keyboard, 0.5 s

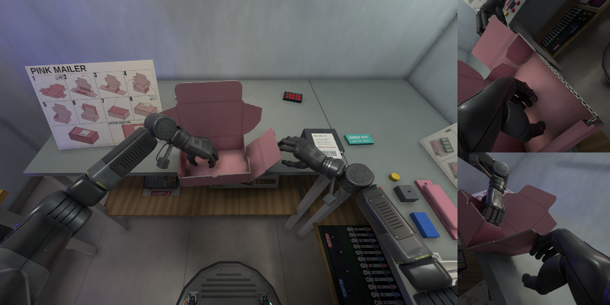R 180 529 395, -53 70 48, -56 -71 42, 36, tips 15 21 124, 21 72 125, 4 73 125, -13 73 122, -27 75 109. L -95 578 398, -5 99 14, -100 -5 1, 38, tips 15 -21 124, 21 -76 126, 4 -72 125, -12 -72 121, -27 -75 109. Base. Head 0 50. Camera 1378, 0 79 61, 100 0 0

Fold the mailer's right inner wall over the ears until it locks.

R> a52 r34 i3 q12 j4 index 1 0 1 L> x1 index 0 4 0
